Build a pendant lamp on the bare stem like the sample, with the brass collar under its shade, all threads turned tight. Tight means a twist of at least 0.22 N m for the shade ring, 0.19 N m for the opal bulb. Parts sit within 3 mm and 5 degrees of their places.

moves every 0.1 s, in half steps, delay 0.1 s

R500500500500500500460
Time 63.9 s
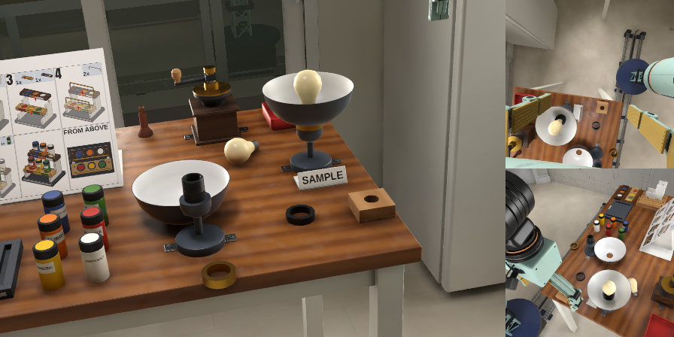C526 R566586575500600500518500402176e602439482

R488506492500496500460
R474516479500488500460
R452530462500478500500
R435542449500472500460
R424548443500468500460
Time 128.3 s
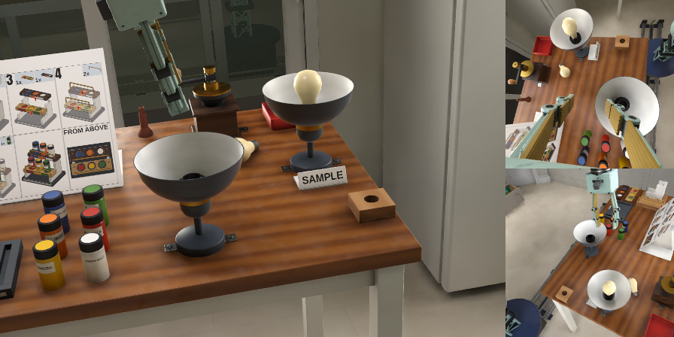C526 R453608553519595526523521405081e529468482

R496544586511468482500
R507554580511468482500
R514560575510468480500
R525570569508470480500
R532576563508470478500
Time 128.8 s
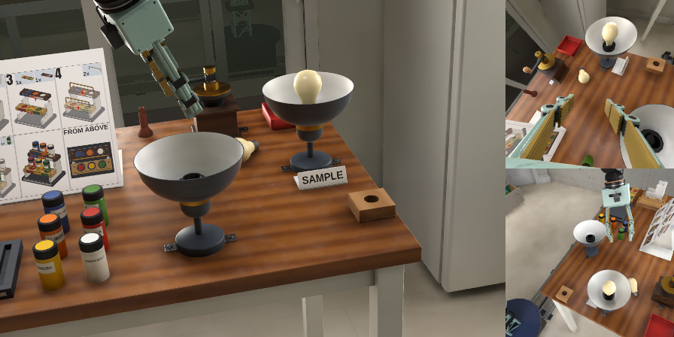C526 R454621575527589537552519417081e519481492

R538580560508470478500
R537582558508470478500
R541580555506472477500
R539578554506474477500
R534570551504478479500
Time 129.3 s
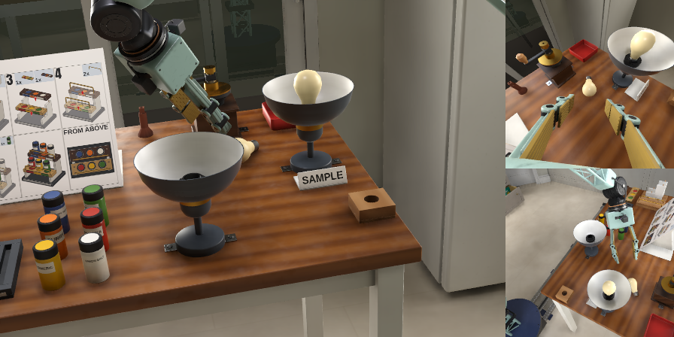C526 R464641590533581548574509433081e512493501

R528558541505480483500
R522544530504486487500
R514530518502490491500
R508518511501494494500
hold
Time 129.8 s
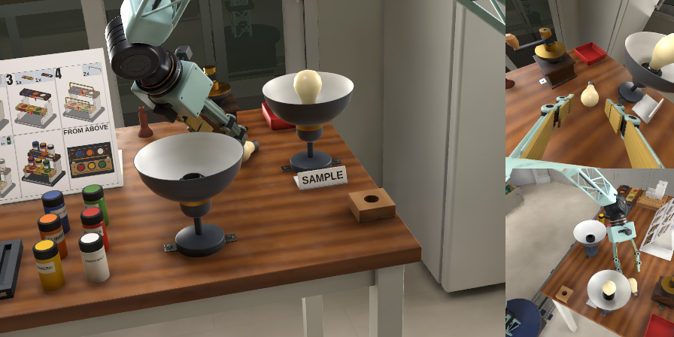C526 R470653599537576554583500444081e507503508

hold
R500502500
hold
hold
hold
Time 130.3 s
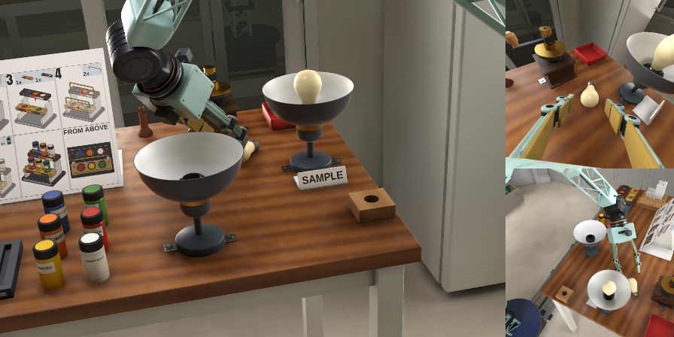C526 R470653599537575555583500444081e507504508

R506514509
R512528520
R517540527
R520540529
R519538527
R517536523
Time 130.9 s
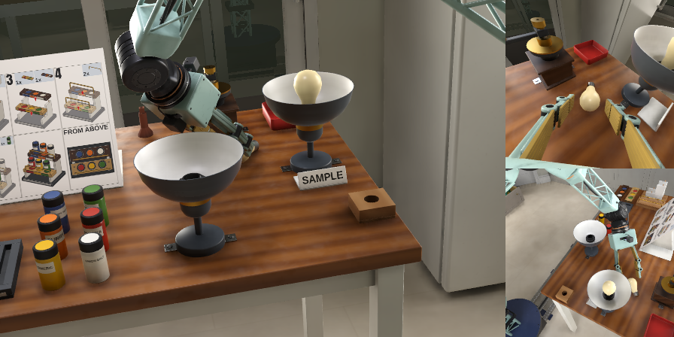C526 R473660604537575554583500444081e507509513

R514526518
R508514513502498500469
R505508507
hold
hold
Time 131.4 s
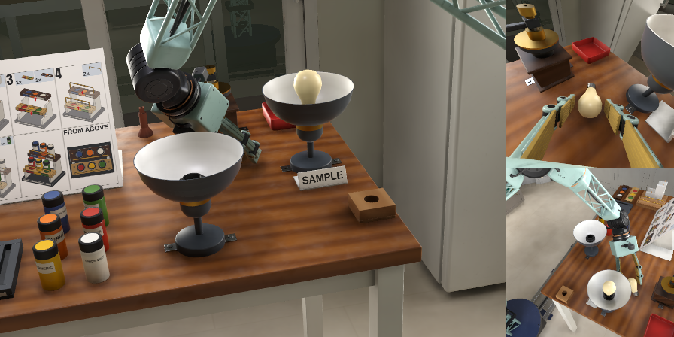C526 R476666608537575555583500444070e506513517

hold
hold
hold
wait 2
R500478498492498500500
R499454496485494497500
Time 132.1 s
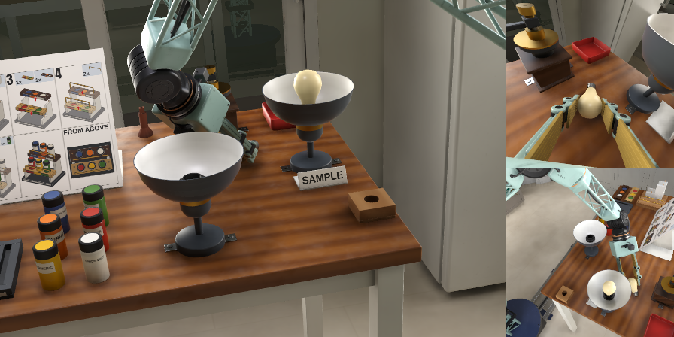C526 R476666608537575555583500445055e506513517

R498426488475490495500
R496414478468488494500
R493410463464488495500
R488414449464486495500
R486424437464486495500
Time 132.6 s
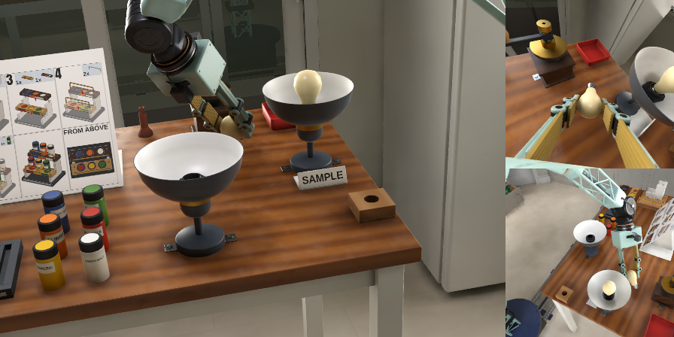C526 R475648604536584542588485455055e515499515

R484432426464486495500
R484436417462486495500
R483440412463484497500
R481440410463484499500
R481440408463486499500
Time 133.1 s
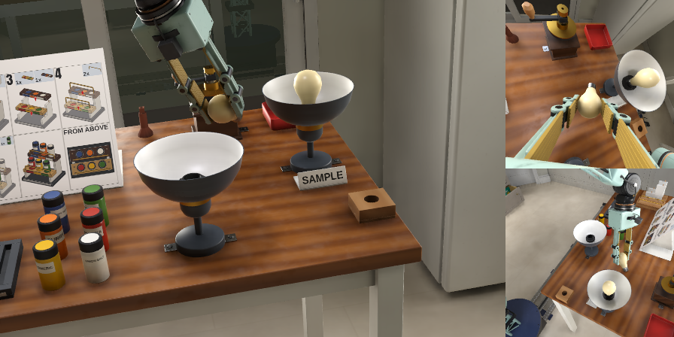C526 R471630584534592521593471475055e522487508

R481440410461486499500
R481442410462484501500
R481440410462484503500
R483440410464484503500
R481442412464484503500
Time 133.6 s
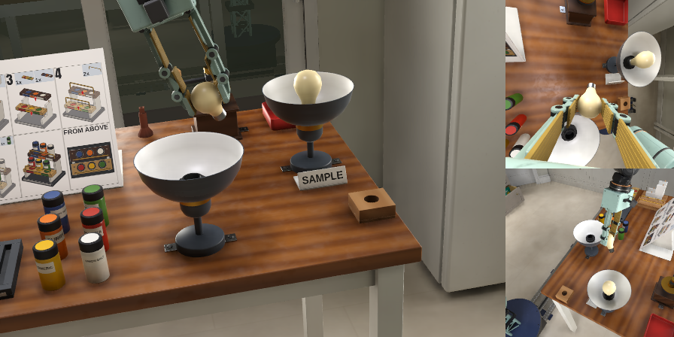C526 R467614561531595498595469499055e526480501

R481444412462486503500
R482452416462486505500
R486468423463484507500
R486490436463484509500
R488512447463486509500
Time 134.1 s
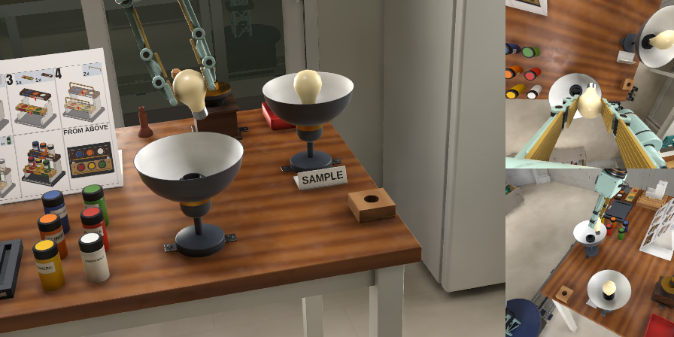C526 R462601539529593476595476522055e527476498

R493538463463486509500
R495556474465486511500
R497566484469488510500
R499564492477492508500
R500550498485494507500
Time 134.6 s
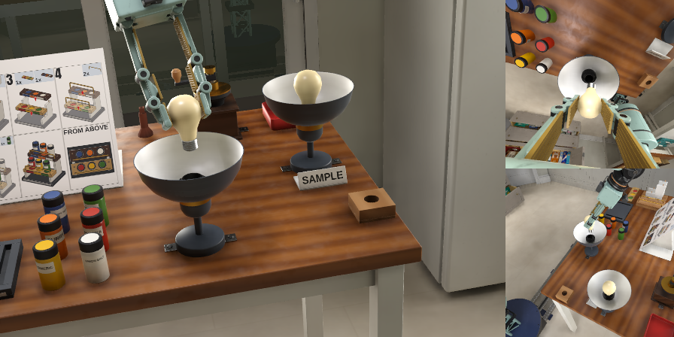C526 R460611530526585454591493540055e523486506

R502528500491496506500
R502514500
hold
R500502500
hold
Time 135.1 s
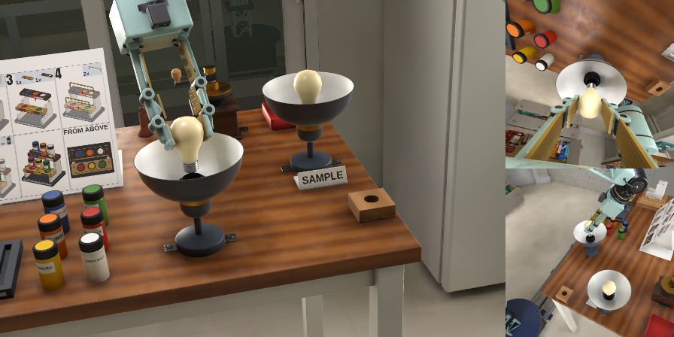C526 R460619529525581448590500543055e521491511

hold
R500508502
R500516502500500498500
R500520500
R500520500
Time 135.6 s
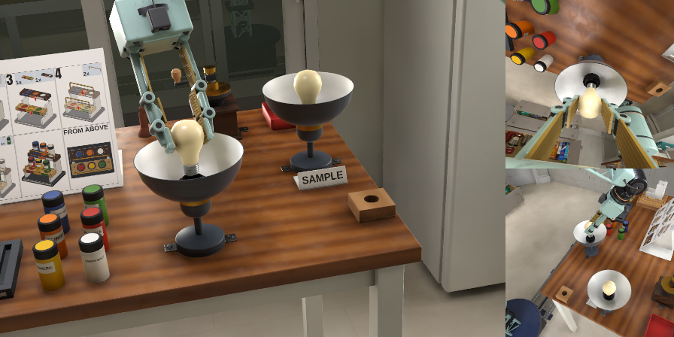C526 R460621529525581448590499543055e520492511

R500518500
R500514500
R500508500
hold
hold
R498504502502500500517
